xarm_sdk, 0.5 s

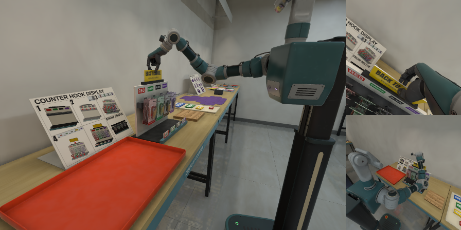R 695 -219 363, 8 -2 -100, 97 -22 8, 12, tips 15 33 124, 23 60 126, 6 60 125, -10 39 65, -22 40 58. Base. Camera 394 792 400, 17 -94 -28, -98 -18 2
arm.set_servo_cartesian([694.5, -218.8, 363.4, 175.5, -0.1, 77.1])
arm.set_gripper_position(105)
arm.move_thumb(14.7, 33.4, 124.2)
arm.move_index(23.2, 60.2, 125.6)
arm.move_middle(6.1, 60.3, 125.1)
arm.move_ring(-10.2, 39.2, 64.8)
arm.move_little(-22.0, 39.8, 58.3)
base.move(0.0, 0.0, 0.0)

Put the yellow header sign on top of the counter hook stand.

arm.set_servo_cartesian([676.0, -217.7, 397.3, 175.5, -0.1, 77.1])
arm.set_gripper_position(465)
arm.move_thumb(14.6, 11.4, 124.3)
arm.move_index(23.2, 82.1, 125.5)
arm.move_middle(6.1, 82.2, 125.1)
arm.move_ring(-10.2, 39.7, 65.2)
arm.move_little(-21.4, 38.8, 60.0)
base.move(0.0, 0.1, 0.0)
